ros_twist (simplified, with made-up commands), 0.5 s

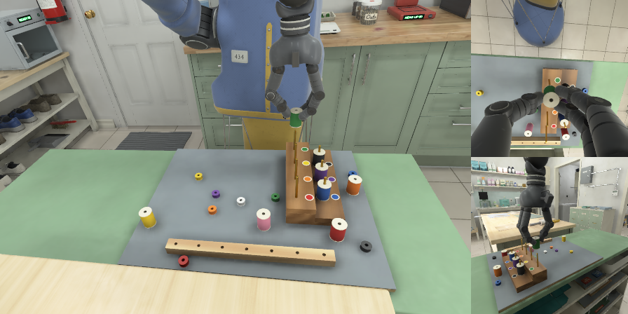R 478 194 185, 1 5 -100, -17 98 4, 16, tips 0 -20 176, 15 19 178, -15 18 178. Camera 1080 272 509, -73 -30 -61, -32 94 -9

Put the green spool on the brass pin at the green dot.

twist: {linear: {x: -0.007, y: -0.002, z: -0.040}, angular: {x: 0.01, y: -0.02, z: 0.00}}
gripper: {position: 0.001}
thumb: {thumb_x: 0.000, thumb_y: 0.000, thumb_z: 0.000}
index: {index_x: 0.000, index_y: 0.000, index_z: 0.000}
middle: {middle_x: 0.000, middle_y: 0.000, middle_z: 0.000}
